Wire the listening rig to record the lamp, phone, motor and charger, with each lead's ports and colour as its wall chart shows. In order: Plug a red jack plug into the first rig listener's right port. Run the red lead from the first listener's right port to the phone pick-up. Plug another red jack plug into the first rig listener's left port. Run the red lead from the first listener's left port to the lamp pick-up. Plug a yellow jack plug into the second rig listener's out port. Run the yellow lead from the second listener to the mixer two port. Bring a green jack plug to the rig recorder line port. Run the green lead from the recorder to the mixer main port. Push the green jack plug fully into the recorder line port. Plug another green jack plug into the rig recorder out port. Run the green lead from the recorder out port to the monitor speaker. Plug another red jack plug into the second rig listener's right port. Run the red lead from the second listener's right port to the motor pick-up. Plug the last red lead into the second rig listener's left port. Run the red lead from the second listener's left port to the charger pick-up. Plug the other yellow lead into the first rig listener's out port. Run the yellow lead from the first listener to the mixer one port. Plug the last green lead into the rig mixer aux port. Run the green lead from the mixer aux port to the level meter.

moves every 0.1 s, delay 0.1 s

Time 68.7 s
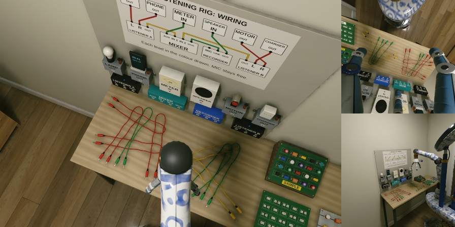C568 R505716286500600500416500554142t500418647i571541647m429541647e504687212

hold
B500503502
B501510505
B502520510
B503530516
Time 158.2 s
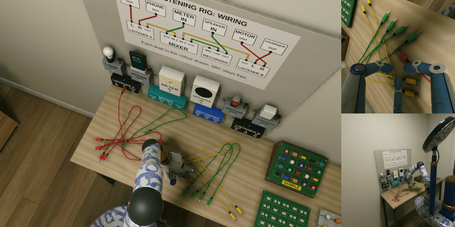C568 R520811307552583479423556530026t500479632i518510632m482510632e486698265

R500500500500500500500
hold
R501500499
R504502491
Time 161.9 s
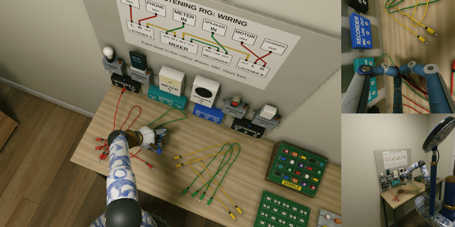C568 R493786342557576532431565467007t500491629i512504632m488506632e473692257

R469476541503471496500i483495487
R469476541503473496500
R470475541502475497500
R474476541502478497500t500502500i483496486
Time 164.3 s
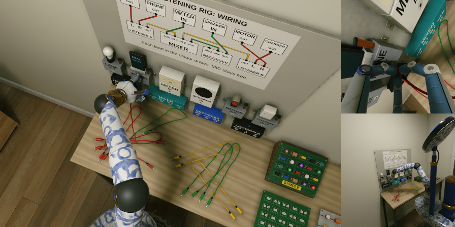C568 R471762387535568564467573440008t500490632i511504632m488506632e476700272

R501500501507500497500
R501500500513500495500
R500500500509500496500
R500499500503500499500
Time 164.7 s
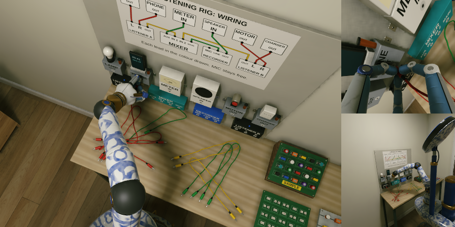C568 R471762388538559571471581449008t500490632i511504632m488506632e474699271

Rt500505495i489496492m511494492
hold
Ri489496493m511495493
Ri488495492m512494492
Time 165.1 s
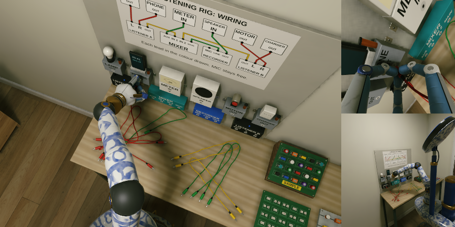C568 R471762388538558572471582450007t500491629i511504632m488506632e473698270

Rt500503498i487495491m512494491
R501498501t500502499
R502497502i487496490
R502497502m513494491
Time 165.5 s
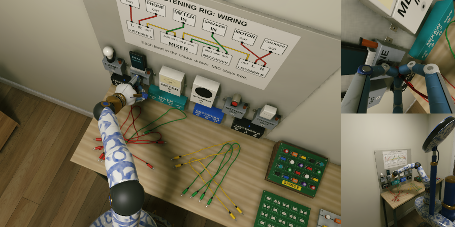C568 R472761388538558572471582450006t500492629i511504632m488506632e473698270

R502499502i486496490
R502502502t500502500
hold
R502501503
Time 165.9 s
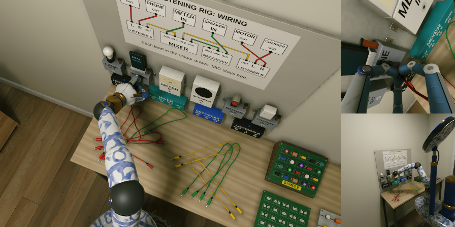C568 R472761388538558572471582450006t500492629i511504632m488506632e473698270

R502500503m513494490
Ri486496489
Rt500501501
hold
hold
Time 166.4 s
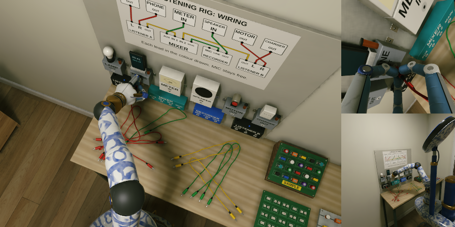C568 R472761388538558572471582450006t500492629i511504632m488506632e473699271

R501502501500498498500
R501504500499497497500
R502504501i485496489m514495490
R502504502499499500500
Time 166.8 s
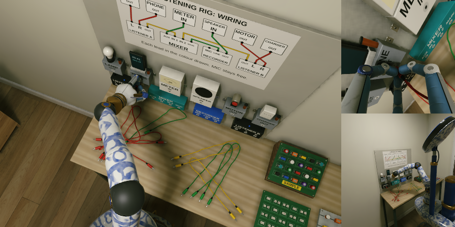C568 R472762388538557573474582449007t500491630i511504632m488506632e473698270

R501502503
R500501504
R500499503500500500500
R502498501
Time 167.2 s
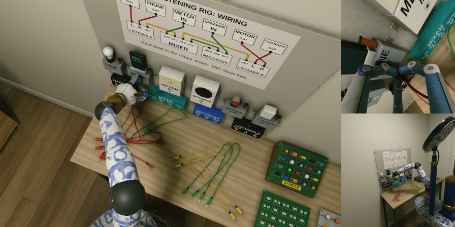C568 R472762389537558573474582448007t500491630i511504632m488506632e474699271

R503499500
R503501500t500501500m514495489
R502501501i485496488
R501501501
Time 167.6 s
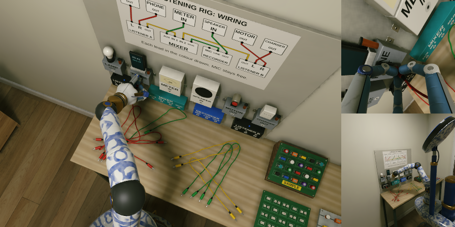C568 R472762389537557573474582448007t500491630i511504632m488506632e474699271

R500501501
hold
R501501501
hold
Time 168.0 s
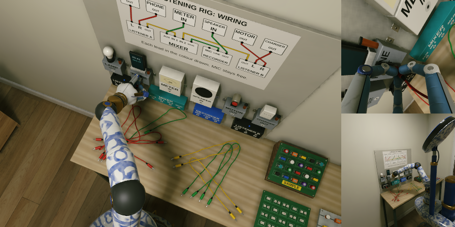C568 R472762389537557573474582449007t500491630i511504632m488506632e474699271

R501501501501500499500i488496491m511496492
R501501501507501497500t500500501i496499497m504498497
R500501500513501496500t500499500i501500500m499500500
R499501499516501495500t500498500i501501500m499500500
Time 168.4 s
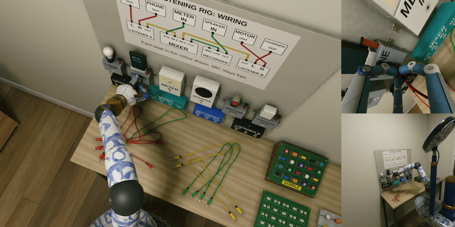C568 R472762389540551576477586455007t500491631i512504632m488506631e473698270

R499501499517500494500t500497499i502502500m498501500
R499501499517500493500t500497500i502502500m498502500
R499501499516499493500t500497500i503502500m497502500
R499502499514496493500
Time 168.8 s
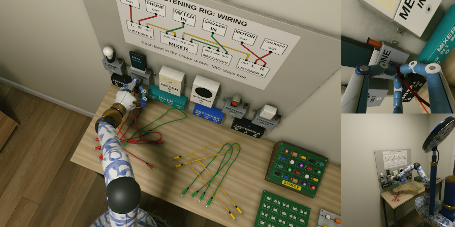C568 R472762389543527586485596477013t500488630i514505632m486508632e471699272

R500503499512494492500t500497501i501502500m500500501
R500503499509495493500t500497502i500502501m501500501
R500502500505496496500
R500501500502498498500t500498501
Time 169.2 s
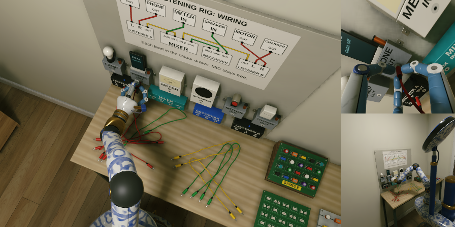C568 R472762389538509592496600492017t500484632i515508632m485508633e472702276

Ri500501500
hold
hold
R500501501
R500502503t500502500i498499500m503499500
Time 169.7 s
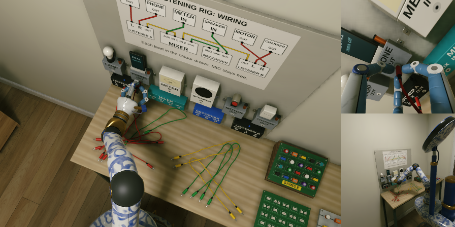C568 R472762389537508592497600493018t500483632i515509632m485508633e472702276

Rt500505500i496498500m504498500
Rm504498500
Rt500504500i496498500m504497500
Rt500502499i496498498m504498498
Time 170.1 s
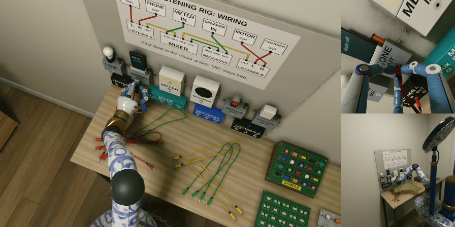C568 R472763390537508592497600493012t500487632i512507633m488507633e472703277

Rt500507495i490494492m510494492
Rt500511491i484491486m515492486
Ri485491487m514492487
R500501500t500512491i484490486m516491486
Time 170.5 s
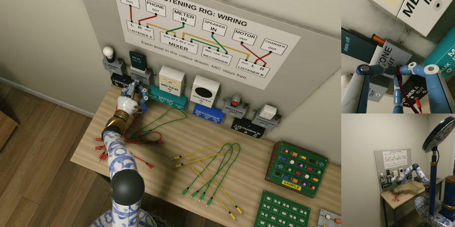C568 R472763390537507592497600493007t500488632i510506631m491505631e472703277

R501501503t500514490i482489484m517490484
R503501507t500515488i481488481m519489481
R504501510
R505501512m519489482
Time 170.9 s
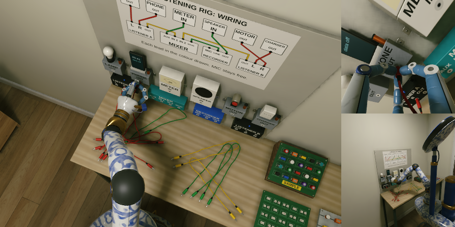C568 R472763390537507592498600493007t500488631i510506631m491505631e473703278

R505501511i481488482
R503501506
R501501502
R500501498
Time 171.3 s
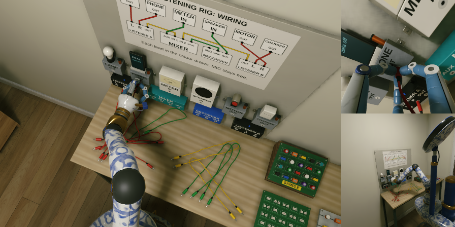C568 R473763392537507592498600493007t500488631i510506630m491505630e473704278

R500501498
hold
hold
Rt500508495i489493492m511494492
Rt500500501i499500500m501500500
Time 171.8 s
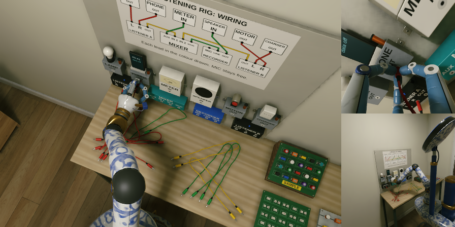C568 R473763392537507592498600493007t500488631i510506631m491505631e473703278

Rt500499500i501500500m499500500
Rt500498499i501501500m499501500
Rt500498499i502501499m499501499
Rt500498499i502502499m498502499
Rt500497500i503502500m497502500
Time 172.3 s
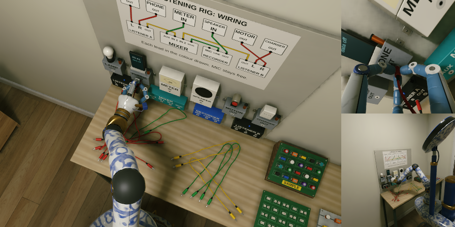C568 R473763391537508592497600493011t500485631i512507631m489505631e473703278

hold
Ri502501501m497502501
Rt500499501
Ri501501501m498502501
hold
Ri501500501
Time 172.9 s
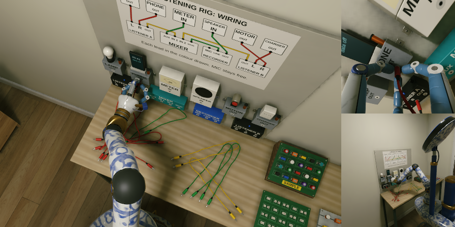C568 R473763391537508592497600493020t500482632i515509632m485509632e473703278

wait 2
R498500494t500499500i501501500m499500500
R495499488t500498500i502501500m498501500
R493495484
R492492481t500498500i502501500m498501500
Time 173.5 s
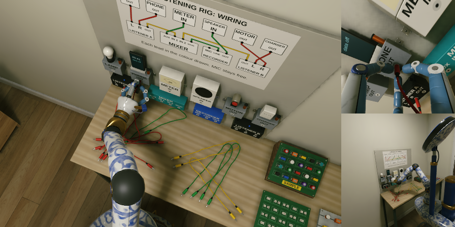C568 R472763389537508592497600493022t500481632i516509632m484509632e472702277

R491491478
R490491475
R489495470
R488501465498500501500
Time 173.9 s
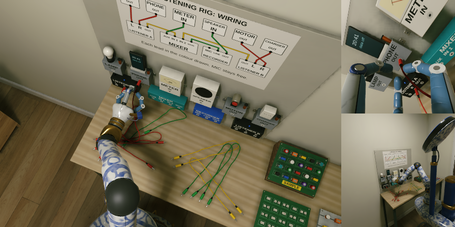C568 R468759379537507593497600493026t500479632i518510632m482510632e470697269

R494512460493504504500
R502524458488510507500
R511533467485517510500
R519539477483522513500
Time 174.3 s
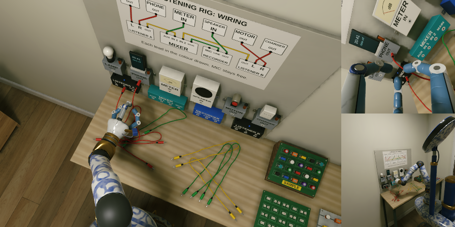C568 R465764362542518589491598485026t500479632i518510632m482510632e466692259

R522539485484525515500
R521535488486527516500
R520533491487527517500
R520532492489526517500
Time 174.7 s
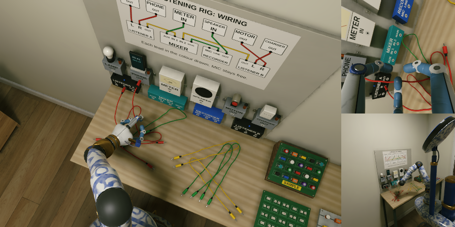C568 R475781353563546563463589472026t500479632i518510632m482510632e466695265

R521532493490526517500e517516526
R521533493491527517500
R520535494492526517500
R517535494492523515500
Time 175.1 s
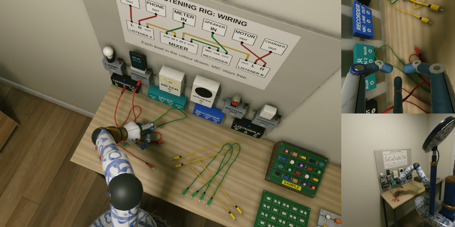C568 R484796348566570528432571482026t500479632i518510632m482510632e473701275

R512532496493517512500
R507527499495511508500
R502515499498505504500
hold
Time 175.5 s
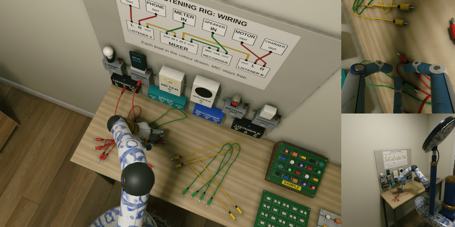C568 R489811346557582503418557496026t500479632i518510632m482510632e479710284

R500500499500500500500
hold
R501500500
R508501496500499500500
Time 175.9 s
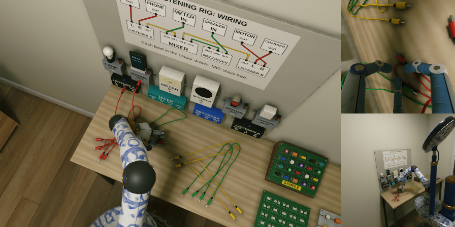C568 R489812346556583502417556497026t500479632i518510632m482510632e480711285

R514505492
R513509492500499500500
R509512495
R505512497500499500500
